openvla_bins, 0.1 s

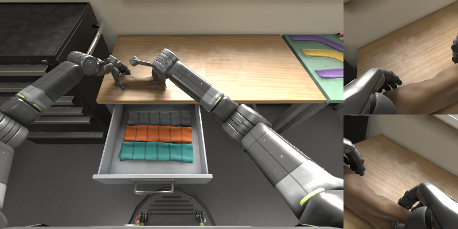R -75 -157 702, -21 49 85, 0 -86 50, 21, tips 15 29 125, 21 64 126, 3 66 125, -13 60 122, -28 61 109. L -223 -165 732, 31 52 80, -10 85 -52, 82, tips 15 2 125, 21 -95 126, 4 -95 126, -13 -96 122, -28 -97 106. Base. Head 0 52. Camera 1321, 0 -55 -84

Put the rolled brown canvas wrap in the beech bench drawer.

128 128 128 128 128 128 44 128 128 128 128 128 128 128 128 128 128 128 128 128 128 128 128 128 128 128 128 128 184 128 123 128 128 132 128 128 132 128 128 132 128 128 132 129 128 128 128 128 128
